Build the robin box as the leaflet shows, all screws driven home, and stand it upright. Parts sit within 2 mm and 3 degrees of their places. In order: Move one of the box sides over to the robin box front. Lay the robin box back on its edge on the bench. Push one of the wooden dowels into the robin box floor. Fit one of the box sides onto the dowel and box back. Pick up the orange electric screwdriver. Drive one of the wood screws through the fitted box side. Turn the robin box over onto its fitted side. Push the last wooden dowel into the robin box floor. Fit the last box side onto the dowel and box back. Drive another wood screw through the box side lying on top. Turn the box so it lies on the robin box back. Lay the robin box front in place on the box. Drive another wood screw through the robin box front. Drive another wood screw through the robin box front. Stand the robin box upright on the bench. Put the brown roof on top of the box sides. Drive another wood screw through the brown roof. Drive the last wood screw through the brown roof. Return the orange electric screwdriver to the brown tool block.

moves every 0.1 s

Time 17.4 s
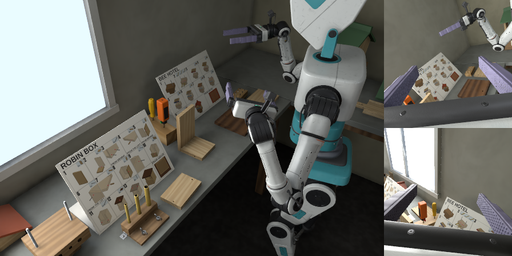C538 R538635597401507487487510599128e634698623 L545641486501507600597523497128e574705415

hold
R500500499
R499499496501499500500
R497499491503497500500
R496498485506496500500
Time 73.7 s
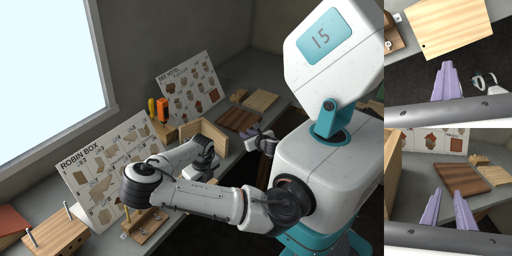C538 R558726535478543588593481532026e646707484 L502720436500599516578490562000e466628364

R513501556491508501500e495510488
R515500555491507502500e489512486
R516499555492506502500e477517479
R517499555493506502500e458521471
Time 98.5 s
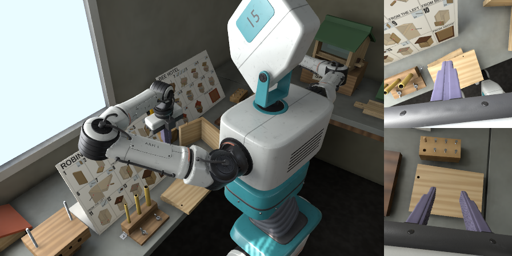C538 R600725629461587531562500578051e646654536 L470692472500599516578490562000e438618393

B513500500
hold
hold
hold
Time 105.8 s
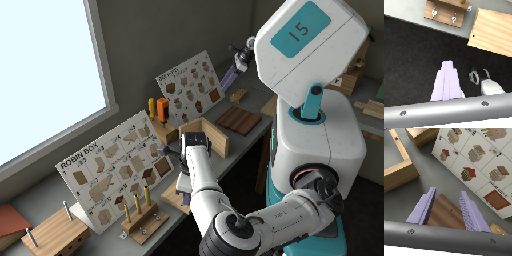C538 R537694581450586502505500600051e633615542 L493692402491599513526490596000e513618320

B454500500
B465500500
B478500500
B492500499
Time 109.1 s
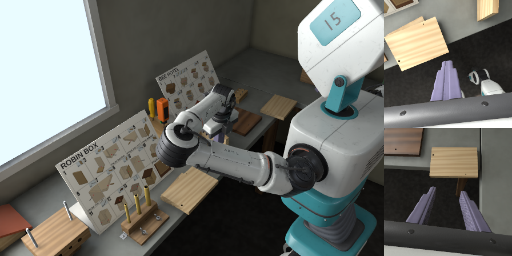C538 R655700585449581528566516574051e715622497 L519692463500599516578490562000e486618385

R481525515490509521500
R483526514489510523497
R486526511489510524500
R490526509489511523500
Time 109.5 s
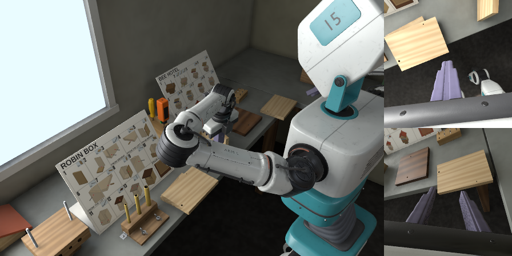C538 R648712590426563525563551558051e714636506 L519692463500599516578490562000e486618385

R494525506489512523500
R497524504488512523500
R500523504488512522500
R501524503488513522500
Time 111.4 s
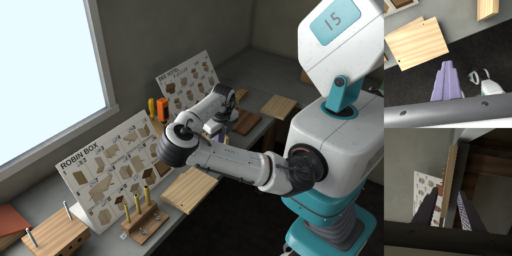C538 R646745595420500560500600500042e690677523 L519692463500599516578490562000e486618385

hold
hold
R491500498500502500500
R482500496500503500500
R477499503
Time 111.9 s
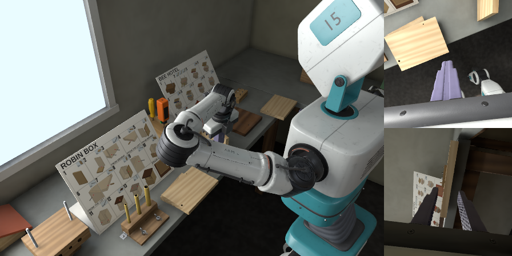C538 R642745594422500562500600500042e691675524 L519692463500599516578490562000e486618385

R476500513500501500500
R476501517
R477500518
R478500517e484505507
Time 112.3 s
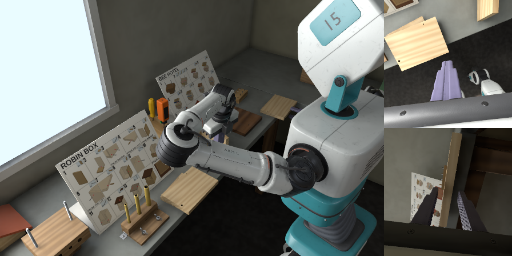C538 R631745601422500563500600500042e686677526 L519692463500599516578490562000e486618385

R482500514
R490500508
R497500502
hold
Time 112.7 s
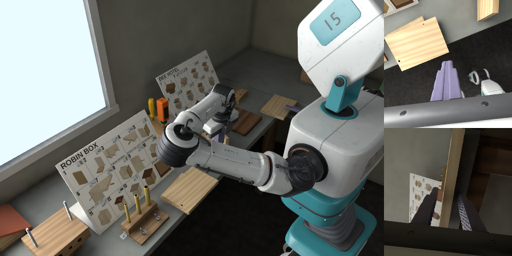C538 R626745605422500563500600500042e682678527 L519692463500599516578490562000e486618385

R501500500500500500460
R500500500500500500460
R500500500500500500460
R500500500500500500460
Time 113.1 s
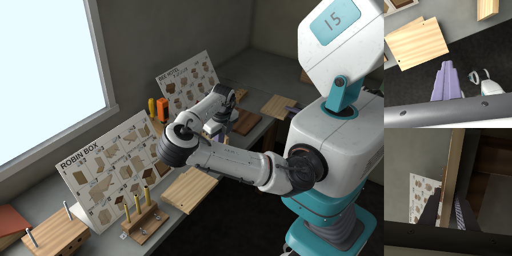C538 R626745605422500563500600500019e682678527 L519692463500599516578490562000e486618385

hold
R500500500
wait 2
R502489499
R503476498
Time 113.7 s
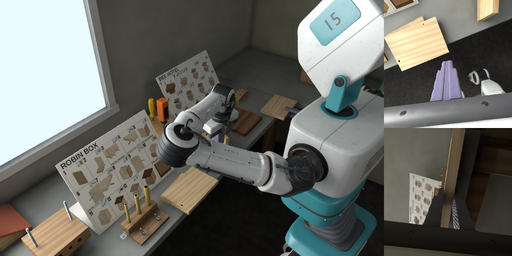C538 R627744604422501563501600499018e684676527 L519692463500599516578490562000e486618385

R502459499
R500451499500500503500
R498456500496501511500
R495469501493503520500
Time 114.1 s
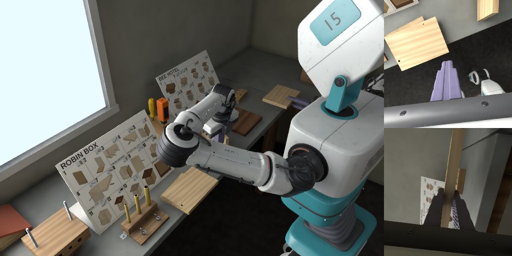C538 R627725604423498564494600496018e695662526 L519692463500599516578490562000e486618385

R494480502490503525500
R493488502489502526500
R495490501489502526500
R495491501488501526500e486513505
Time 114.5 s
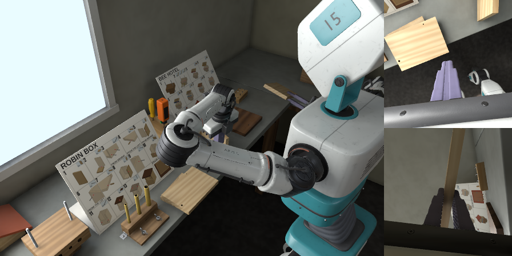C538 R624719605430480569456588481018e691667527 L519692463500599516578490562000e486618385

R495491501488499527500
R495491501489498527500
R496493501489498526500
R496492501489497526500
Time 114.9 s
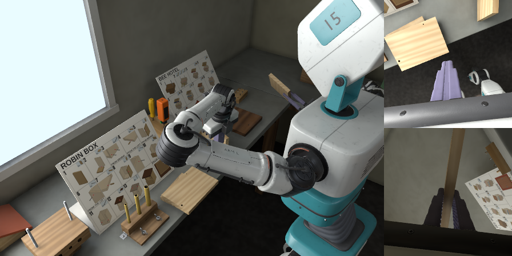C538 R622715606441465573426558467018e686673528 L519692463500599516578490562000e486618385

R496492500489495526500
R497492500489495526500
R497493500490494526500
R497493501490494527500e489508501
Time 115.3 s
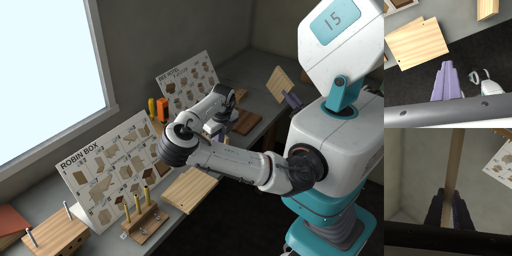C538 R621712606451455575413517454018e682678528 L519692463500599516578490562000e486618385

R497494500490493526500e489506502
R497493500490493526500
R497493501490492526500
R497494500490492526500
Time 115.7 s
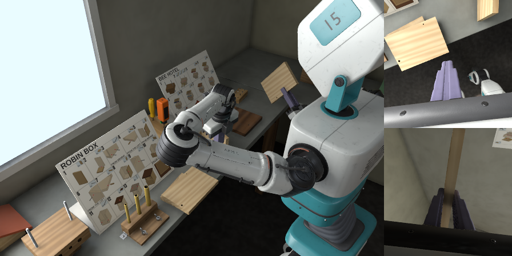C538 R620709606463450578420474445018e678681528 L519692463500599516578490562000e486618385

R498495500491492526500
R499495500491492526500
R498494500491491526500
R498494501491491526500e496500501
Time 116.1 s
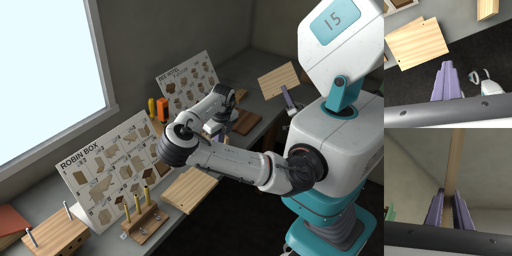C538 R619708606473449582446438443018e677683527 L519692463500599516578490562000e486618385

R498495501492491526500e496500501
R498495500492491526500e497501501
R499496500491491526500
R498495501491491526500
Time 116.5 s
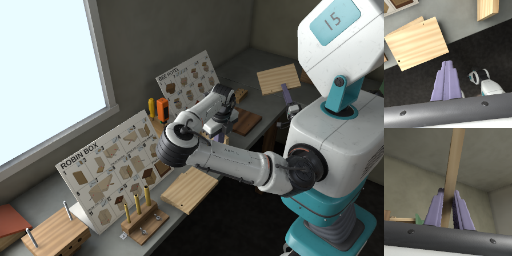C538 R618706607483451586484416449018e676683528 L519692463500599516578490562000e486618385

R498495501492491526500
R499496501492491526500
R499496500491492526500
R499495500491492526500
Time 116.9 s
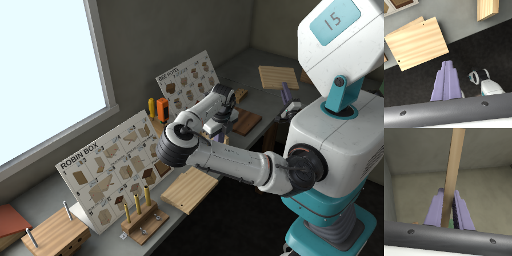C538 R618704607490458590526411462018e677683527 L519692463500599516578490562000e486618385

R498495501492492526500e502495502
R498496501492493526500
R499496501491493527500
R499497501491493527500
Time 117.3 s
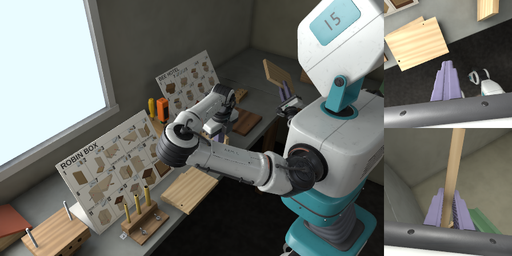C538 R617703608495468595564426478018e679681528 L519692463500599516578490562000e486618385

R498496500491494526500
R498496500491495526500
R499496501491496526500e506492501
R498496501490496526500
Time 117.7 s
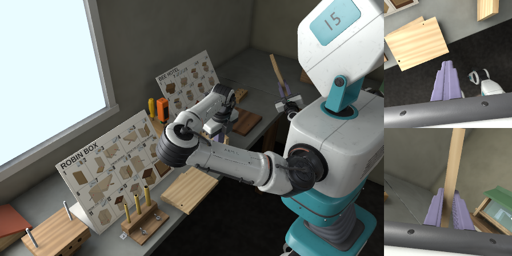C538 R616702608498481598590457493018e682678527 L519692463500599516578490562000e486618385

R498495501490496526500
R498498500490497525500
R499507500492499521500
R499518500494499515500
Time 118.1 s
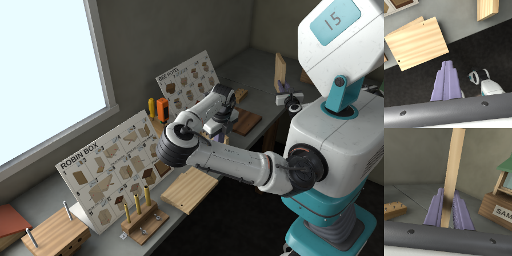C538 R616702608499496600600493501018e685676527 L519692463500599516578490562000e486618385

R499532500497499508500
R500538500e490515498
R499533499
R500521500
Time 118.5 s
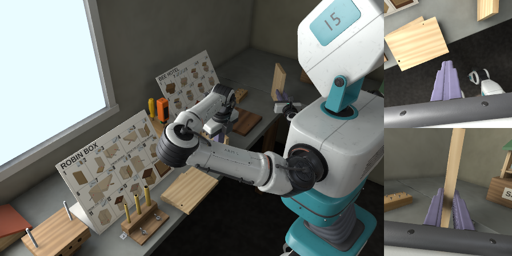C538 R615717608498499600600501502018e681682526 L519692463500599516578490562000e486618385

R500515500
R500511500
R500506500
R500501499500500500500
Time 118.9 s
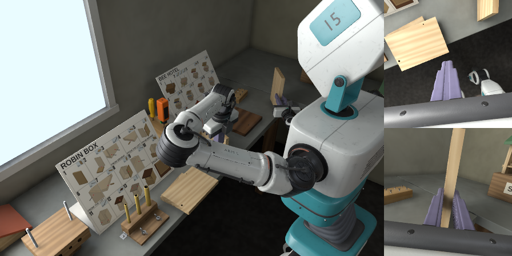C538 R615722608498499600600500502018e679685525 L519692463500599516578490562000e486618385

hold
hold
hold
hold
R500499500500500500528
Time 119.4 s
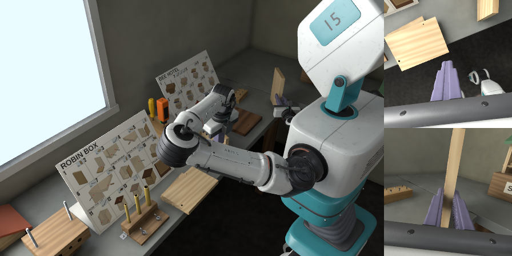C538 R615722608498500600600500502018e680685525 L519692463500599516578490562000e486618385

hold
hold
hold
hold
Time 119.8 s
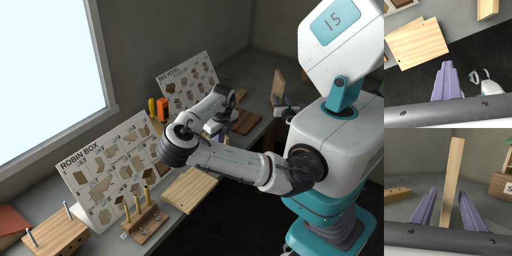C538 R615722608498500600600500502046e680684525 L519692463500599516578490562000e486618385

hold
hold
hold
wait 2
R500501487
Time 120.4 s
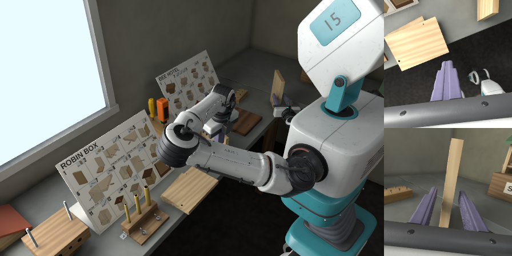C538 R615722608498500600600500502046e680685525 L519692463500599516578490562000e486618385

R501500473
R502500465
R502499463500501499500
R501494469497503497500e502499499
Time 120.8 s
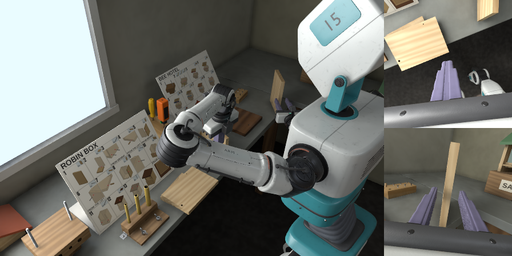C538 R616722594499500600600500501046e682686523 L519692463500599516578490562000e486618385

R499486479494505495500e499494504
R497470493489507494500
R495459502485509494506e495491509
R495464505486506496500e495497505
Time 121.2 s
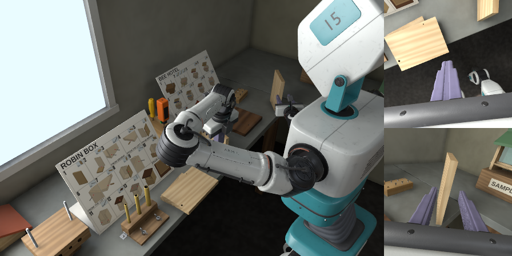C538 R614710589509516598599491492046e681682526 L519692463500599516578490562000e486618385

R496475505489503498500e497503500
R496480505492501500500e495516492
R496481505493501500500e490532483
R497481506492501500500e481539480
